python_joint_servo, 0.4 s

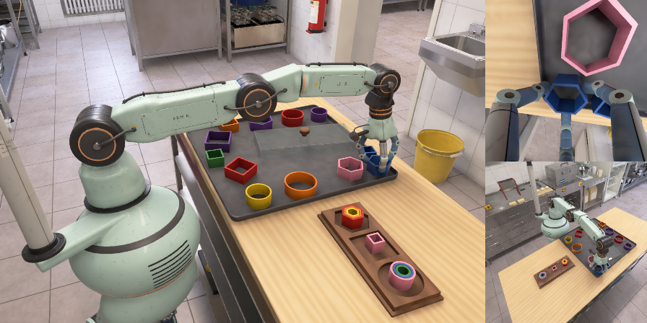R joints 122 81 18 2 78 -72, -442 -626 44, -14 -5 -99, 63 -77 -5, 55, tips 0 -36 146, 31 18 146, -31 18 146. Torso joints 272. Base. Camera -838 340 705, 58 -59 -56, -72 -70 -1
arm.servo_j([2.130, 1.414, 0.321, 0.028, 1.361, -1.250])
arm.gripper.move(0.055)
arm.move_thumb(0.000, -0.036, 0.146)
arm.move_index(0.031, 0.018, 0.146)
arm.move_middle(-0.031, 0.018, 0.146)
torso.move(0.272)
base.move(0.000, 0.000, 0.000)

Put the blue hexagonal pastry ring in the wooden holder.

arm.servo_j([2.159, 1.240, 0.540, 0.034, 1.306, -1.313])
arm.gripper.move(0.040)
arm.move_thumb(0.000, -0.024, 0.142)
arm.move_index(0.015, 0.008, 0.141)
arm.move_middle(-0.015, 0.008, 0.140)
